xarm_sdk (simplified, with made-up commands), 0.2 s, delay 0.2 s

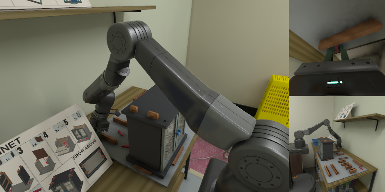R 691 -51 25, 13 36 -92, -94 34 0, 22. Base. Camera 139 363 614, 47 -75 -48, -85 -52 -2
arm.set_servo_cartesian([690.8, -51.3, 25.1, 179.7, 22.7, -110.1])
arm.set_gripper_position(170)
base.move(0.0, 0.0, 0.0)

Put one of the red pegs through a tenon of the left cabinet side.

arm.set_servo_cartesian([690.7, -51.6, 25.0, 179.7, 22.7, -110.1])
arm.set_gripper_position(0)
base.move(0.0, 0.1, 0.0)
